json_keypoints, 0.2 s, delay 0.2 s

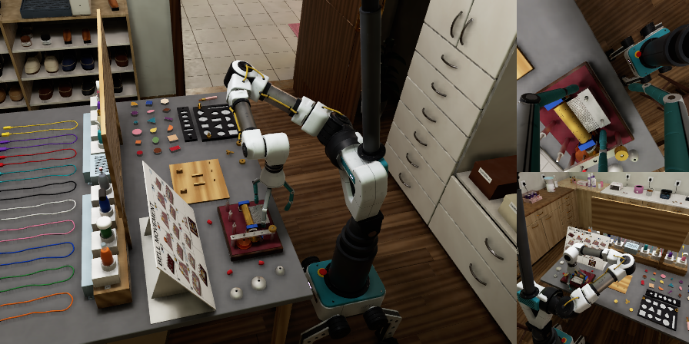R 371 -49 59, 0 0 -100, -48 88 0, 117, tips 0 -60 200, 56 32 200, -60 35 200. Base. Camera 758 982 1228, -23 -71 -67, -96 26 6
{"arm": {"points": [370.7, -48.8, 179.4, 404.3, -108.3, 59.4, 338.2, 11.3, 59.4], "thumb": [0.0, -60.3, 199.6], "index": [55.6, 31.7, 199.7], "middle": [-60.3, 35.3, 199.9]}, "base": [0.0, 0.0, 0.000]}

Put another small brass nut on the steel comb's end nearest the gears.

{"arm": {"points": [370.5, -49.0, 189.5, 404.0, -108.7, 69.5, 337.8, 11.3, 69.5], "thumb": [0.0, -61.0, 200.2], "index": [56.0, 31.9, 199.7], "middle": [-60.2, 35.1, 200.0]}, "base": [0.1, 0.1, 0.000]}
